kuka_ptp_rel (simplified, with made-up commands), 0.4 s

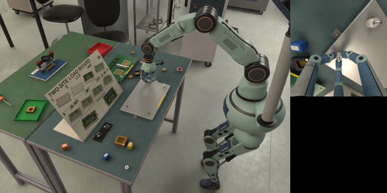R joints 5 40 84 1 49 -96, 558 -51 34, 0 0 -100, 0 100 0, 11, tips 0 -13 146, 13 7 146, -11 6 146. Torso joints 275. Base. Camera 338 1099 987, 15 -71 -68, -98 -21 1

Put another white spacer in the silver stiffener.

PTP_REL {A1 -0.01, A2 0.60, A3 0.04, A4 0.01, A5 -0.64, A6 0.00}
GRIP(0.0)
